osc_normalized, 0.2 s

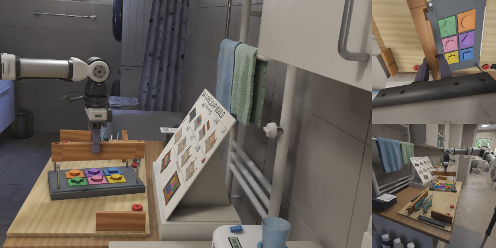R 672 -254 168, 0 0 -100, -21 98 0, 22. Camera 760 -1424 552, 14 96 -25, 99 -13 7

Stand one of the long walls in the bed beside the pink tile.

[-0.002, 0.080, -0.024, -0.002, 0.002, 0.033, 0.99]
